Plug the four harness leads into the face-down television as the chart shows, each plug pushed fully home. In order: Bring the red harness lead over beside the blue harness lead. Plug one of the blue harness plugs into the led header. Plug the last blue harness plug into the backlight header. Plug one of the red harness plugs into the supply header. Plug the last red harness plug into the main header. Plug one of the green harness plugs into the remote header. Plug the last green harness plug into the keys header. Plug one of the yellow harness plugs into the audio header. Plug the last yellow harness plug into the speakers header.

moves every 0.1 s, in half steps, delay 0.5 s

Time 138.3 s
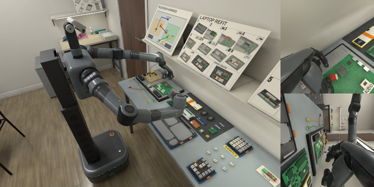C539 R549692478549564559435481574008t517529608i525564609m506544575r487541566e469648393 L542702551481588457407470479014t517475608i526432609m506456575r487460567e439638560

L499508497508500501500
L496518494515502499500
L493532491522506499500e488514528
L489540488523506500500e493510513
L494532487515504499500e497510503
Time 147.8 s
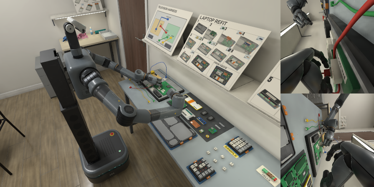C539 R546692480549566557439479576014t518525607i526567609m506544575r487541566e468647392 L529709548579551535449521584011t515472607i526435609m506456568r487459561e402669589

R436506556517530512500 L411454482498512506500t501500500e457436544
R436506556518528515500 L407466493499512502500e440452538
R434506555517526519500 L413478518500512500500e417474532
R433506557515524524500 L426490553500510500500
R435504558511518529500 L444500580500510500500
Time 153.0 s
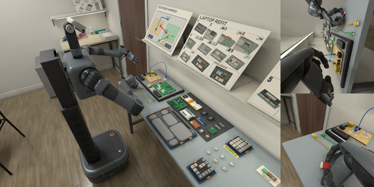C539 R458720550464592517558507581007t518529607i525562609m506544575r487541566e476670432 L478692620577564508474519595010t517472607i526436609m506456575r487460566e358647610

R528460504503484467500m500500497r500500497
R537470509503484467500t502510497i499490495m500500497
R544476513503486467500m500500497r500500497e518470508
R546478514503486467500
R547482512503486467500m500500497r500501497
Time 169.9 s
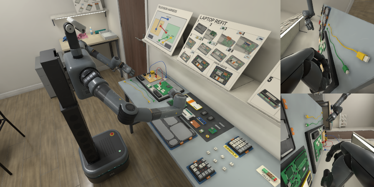C539 R551692479551564557439481576010t517528608i526565609m506544575r487540566e470645394 L464708586555579526441515579000t514456606i524451608m506456573r487460565e347635610

Lt504496498i500504497m500500501r500500501
Lt503498499i500502498m500500499r500500499
Lt503499499i500501499m500500499r500500499
Lt504497498i500503498
Lt504494497i500507496m500500499r500500499
Lt504492496i499508495m500500498r500500498
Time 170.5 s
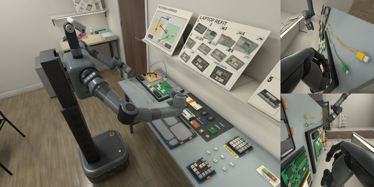C539 R551692479551564557439481576010t517528608i526565609m506544575r487540566e470645394 L464708586555579526441515579000t515456607i524450609m506456573r487460565e347635610

Lt504496498i500504497m500500498
Lt503502501i500498501m500501500r500499500
Lm500500502r500500502
Lt504494497i500506496
Lt505487492i499513491m500499499r500500499
Lt504489494i499510493m500500497r500500497
Lt503500500i500499500m500500498
Lt503503502i500498501m500500501r500500501
Lt504499500i500501499m500500503r500500503
Lt505486492i499513490m500500501r500500501
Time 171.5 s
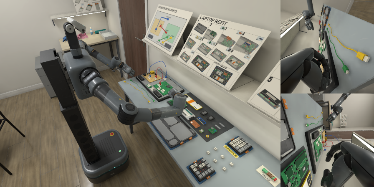C539 R551692479551564557439481576010t517528608i526565609m506544575r487540566e470645394 L464708586555579526441515579000t515457607i524450609m506456572r487460565e347635610

Lt505486492i499513491m500500497r500499498
Lt504495498i500505497m500500497r500500497
Lt503503502i500498502m500500499r500500499
Li500498501m500500503r500501502
Lt504499499i500502498m500500504r500500503
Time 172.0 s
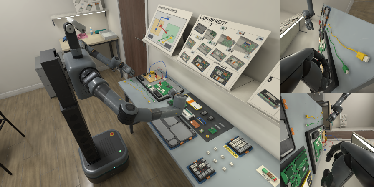C539 R551692479551564557439481576010t517528608i526565609m506544575r487540566e470645394 L464708586555579526441515579000t515457607i524450609m506456572r487459564e347635610

Lt504492496i500507495m500500502r500500502
Lt504489494i499510493m500500498r500500499
Lt504487492i499512491m500500497r500500497
Lt504497499i500504498m500500497
Lt503502501i500499501m500500501r500500501
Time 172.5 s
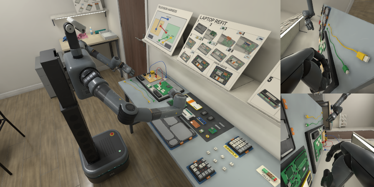C539 R551692479551564557439481576010t517528608i526565609m506544575r487540566e470645394 L464708586555579526441515579000t515457608i524449609m506456570r487459562e347635610

L501498503t504501501m500500502
R489498507501502503500 L504492512501502496500t504495498i500505497r500500502
R478498515502508507500 L508486526503508492500t504488493i499511492m500500499r500500499
R460500530505514517500 L511476546503514486500t503492496i499507495m500500498
R444500546507516524500 L519464566505518480500t503500500i500501500m500500499r500500499
R437500554508518526500 L523462578505524480500t503502501i500499501m500500502r500500502
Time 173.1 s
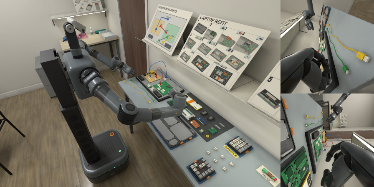C539 R551692479551564557439481576010t517528608i526565609m506544575r487540566e470645394 L464708586555579526441515579000t515457607i524450609m506456570r487460563e347635610

R435502558510520527500 L527460586506528483500t504498499i500502498
R434504562511518529500 L530462585505528487500t504492496i500508495m500500501r500500501
R434504562511518529500 L525468579505528493500t504488493i499511492m500500498r500500498
R434504562511518529500 L519476560503522497500t504490495i500509494m500500497
R434502562509518529500 L513484536501514496500t503500500i500500499m500500499
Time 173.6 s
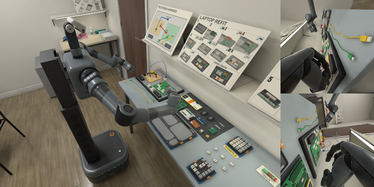C539 R540691487548569554451470582010t517528608i526565609m506544575r487540566e466644389 L468701598567571521453519586000t515457607i524450609m506456570r487459562e345640609

R435502560508516530500 L505492517t503502501i500498501m500500502r500500501
R435500558507516530500 Lt504497499i500503498m500500503r500500502
R436500556505518529500 Lt505483490i499515489m500500499r500499500
R438502555505520529500 Lt505484490m500500497r500499498
R441504554505520529500 Lt503498499i500503498
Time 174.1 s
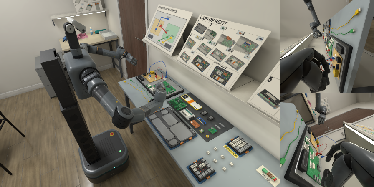C539 R523692503538576553475453585010t517528608i526565609m506544575r487540566e463647388 L475693616576564506476519595000t514456606i524451608m506456570r487460563e355642611

R443502554503520529500 Lt503504502i500498501m500500501r500501501
R445502553501522528500 Li500498501m500500503r500501503
R449502550499524527500e525516536 Lt505487493i499512492m500500502r500500501
R452504547497524527500 Lt506483489i499516488m500500498r500499498
R452504547497522527500 Lt504491496i500508495m500500497r500500497
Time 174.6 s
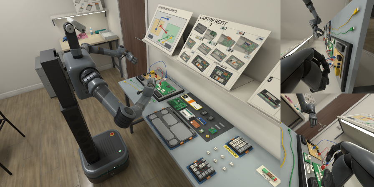C539 R505693518525582552505445584010t517528608i526565609m506544575r487540566e466649392 L475692618577564504479519596000t514454606i524452608m506456570r487459562e357642611

R454504545497524527500 Lt503503501i500498501m500500499r500500499
R457504544496526524500 Lm500500503r500501503
R459504545496526524500 Lt504499500i500501499m500500504
R463506546496526524500 Lt506483490i499515489m500500501r500500501
R465508547497526522500e500544574 Lt505483490m500500497r500500497
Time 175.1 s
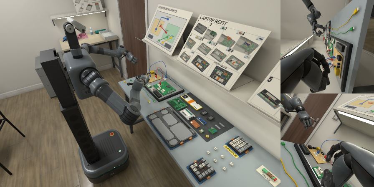C539 R490694533512587548537451579010t517528608i526565609m506544575r487540566e472655401 L475692618577564505479519596000t514455606i524452608m506456571r487459563e357642611

R465508547497526522500 Lt503495497i499505496
R465506547497528522500 Lt503503502i500498501m500500499r500499500
R464508549497528522500 Li500498501m500500503r500500503
R466510549497528522500 Lt505490495i499509494m500500502r500500502
R468514550498528523500e474528576 Lt505487492i499512491m500500499r500500499
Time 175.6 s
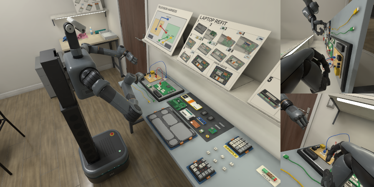C539 R478696545501590543565466568010t517528608i526565609m506544575r487540566e473668418 L475692618577564505479519596000t515456607i524451608m506456572r487460564e357642611

R472520550500526523500e472522569 Lt503495497i499505497
R475526546502524524500e467522558 Lt503502501i500499501m500499500r500500499
R477532541505524523500e463522546 Lt503500500i500501499m500500502r500500502
R482536534505524521500e464520536 Lt504492496i499507495m500500501r500500501
R488530521503518516500 Lt504488493i499511492m500500499r500500499
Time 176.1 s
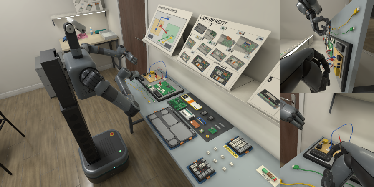C539 R467699560491591541588487546010t517528608i526565609m506544575r487540566e467681444 L475692618577564505479519596000t515456607i524451608m506456571r487460564e357642611

R494520511502510511500 Lt504489494i499510493m500500498
R499510504 Lt503499500i500501499
Lt503502502i500498501m500500501r500500501
Lt504499500i500501499m500500503r500500503
Lt504490494i499510493m500500501r500500501
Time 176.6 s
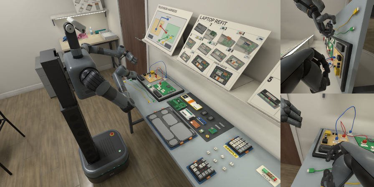C539 R461706571483587546596505526010t517528608i526565609m506544575r487540566e460686455 L475692618577564505479519596000t515457607i524450608m506456571r487459564e357642611

Lt504489494m500500499r500500499
Lt504492496i500507495m500500498r500500498
Lt504500500i500501500
Lm500500501r500500501
Lt504495498i500505497
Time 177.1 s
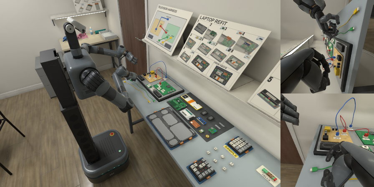C539 R460709572480586548597510522010t517528608i526565609m506544575r487540566e458687456 L475692618577564505479519596000t515457607i524449609m506456571r487459563e357642611

Lt504489494i499510493m500500501r500499500
Lt504491495i500508494m500500499r500500499
Lt503499500i500501500r500500499
Lt503502501i500499501m500500501r500501501
Lt504498499i500502498m500500502r500500502
Lt504495497i500505496
Lt504489494i499510493m500500499r500500499
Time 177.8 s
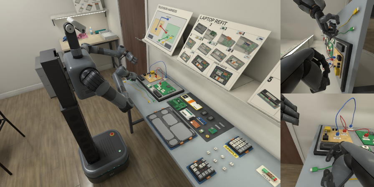C539 R460709572480586548597510522010t517528608i526565609m506544575r487540566e458687456 L475692618577564504479519596000t514456606i524451608m506456571r487459563e357642611

Lt505486492i499512491m500500497r500500497
Lt504491495i499509494
Lt503502501i500499501m500500499r500500499
Li500498501m500500502r500500502
Lt504495498i500505497m500500503r500500503
Lt505486492i499513491m500500501r500500501
Li499512492m500500498r500499498
